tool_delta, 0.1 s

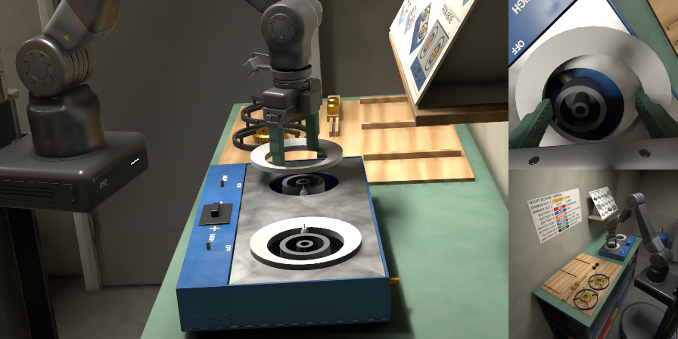R 33 475 1386, -1 100 1, 61 0 79, 91. Base. Camera 1416, -3 34 94, 100 8 0

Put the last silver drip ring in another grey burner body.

R478483510500500500518 B500500500
